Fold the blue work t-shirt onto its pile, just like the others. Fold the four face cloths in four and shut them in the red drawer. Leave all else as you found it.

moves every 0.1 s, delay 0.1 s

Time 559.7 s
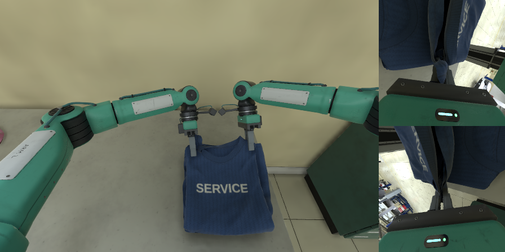C546 R558632342510574434501567575007e614565315 L504636339511574434499434425009e420586326 E500546

R499512509497500500500 L500512508497500500500
R500511508 L500511507498500500500
R500510508498499500500 L499511507498500500500
R500510507 L499510507498500500500
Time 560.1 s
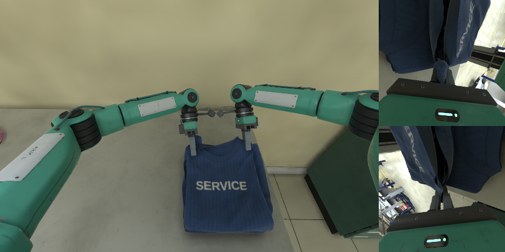C546 R558637346510572431501569572007e611568317 L504641343511572431499431428009e423588326 E500546

R499510506498500499500 L499509507498500500500
R499509506e485505507 L499509506
R499508506498500500500e484502507 L499508505498500500500
R499507505e486502506 L499507504
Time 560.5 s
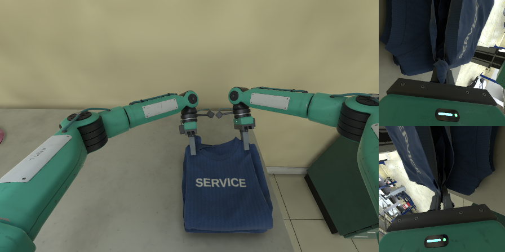C546 R558641349510570429501571570007e606571319 L504645346511570430499429429009e427590326 E500546

R499505502499500500500e490502504 L499504502
R500501500 L500501500
hold
L500498499499500500500
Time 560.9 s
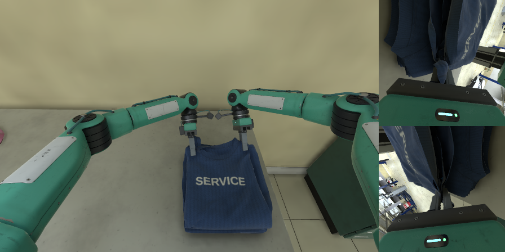C546 R558644351510569428501572569007e603571320 L504648347510569429499428430009e430591326 E500546

L499499499
hold
hold
hold
